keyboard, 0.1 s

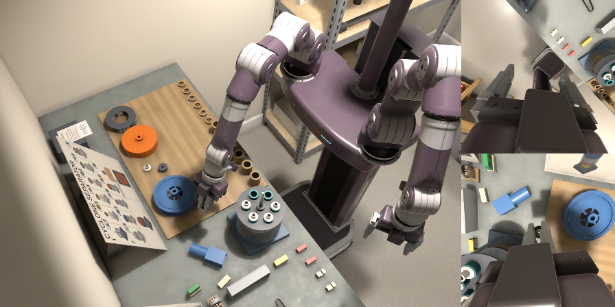R -68 1173 603, -22 94 -28, -79 0 61, 14. L 416 992 414, 0 100 0, -90 0 44, 94. Base. Camera 1313, 1 82 57, 100 -1 0

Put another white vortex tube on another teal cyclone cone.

R> d19 r14 w3 q2 x14
